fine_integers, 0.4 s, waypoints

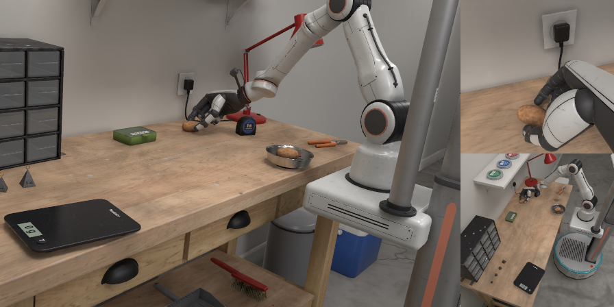R 750 -14 30, 30 59 -75, 90 -43 2, 29, tips 21 32 176, 22 101 178, 9 62 104, -14 57 93, -30 55 84. Camera -405 1377 473, 55 -78 -28, -79 -60 12
75008,-1422,3042,-22280,-14099,-8615,2855,2117,3158,17599,2172,10111,17793,861,6176,10413,-1393,5740,9303,-3049,5542,8389

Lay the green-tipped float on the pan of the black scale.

75235,-1161,2641,-22289,-14090,-8638,2796,2118,3301,17656,2125,10040,17813,859,6152,10600,-1393,5705,9365,-3015,5568,8452
